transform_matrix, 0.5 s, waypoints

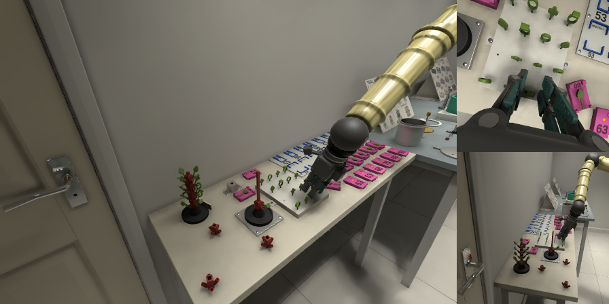R 705 -78 55, 34 -2 -94, -4 -100 1, 30. Camera 400 473 506, 72 -52 -46, -61 -79 -7
matrix: 0.938 -0.044 0.343 0.705 -0.039 -0.999 -0.022 -0.078 0.343 0.007 -0.939 0.055; gripper: 0.030

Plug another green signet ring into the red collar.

matrix: 0.938 -0.044 0.343 0.705 -0.040 -0.999 -0.021 -0.077 0.343 0.006 -0.939 0.054; gripper: 0.000
